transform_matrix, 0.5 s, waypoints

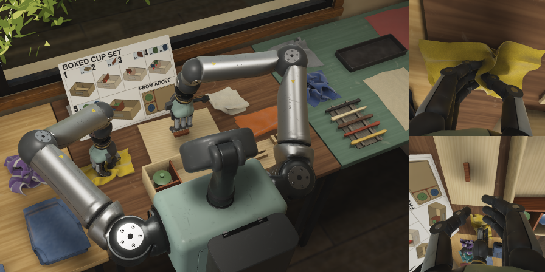R 538 -91 175, 18 9 -98, -98 1 -18, 20, tips 0 -20 145, 23 18 147, 0 18 147, -23 18 146. L 553 173 17, 1 2 -100, 11 -99 -2, 4, tips 0 16 143, 23 0 144, 0 -5 145, -23 1 145. Base. Camera -522 378 1554, 55 -30 -78, -42 -91 5
right matrix: 0.007 -0.984 0.176 0.538 -0.996 0.009 0.088 -0.091 -0.088 -0.175 -0.981 0.175; gripper: 0.020; thumb: 0.000 -0.020 0.145; index: 0.023 0.018 0.147; middle: 0.000 0.018 0.147; ring: -0.023 0.018 0.146
left matrix: 0.994 0.110 0.006 0.553 0.110 -0.994 0.017 0.173 0.008 -0.016 -1.000 0.017; gripper: 0.004; thumb: 0.000 0.016 0.143; index: 0.023 0.000 0.144; middle: 0.000 -0.005 0.145; ring: -0.023 0.001 0.145
base: 0.000 0.000 0.000

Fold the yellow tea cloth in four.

right matrix: 0.006 -0.984 0.176 0.538 -0.996 0.009 0.087 -0.091 -0.088 -0.176 -0.981 0.175; index: 0.023 0.017 0.147; middle: 0.000 0.019 0.146
left matrix: 0.994 0.110 0.005 0.552 0.109 -0.994 0.019 0.173 0.007 -0.019 -1.000 0.019; gripper: 0.000; thumb: 0.000 0.009 0.141; index: 0.023 0.001 0.144; middle: 0.000 -0.001 0.145; ring: -0.023 0.004 0.144
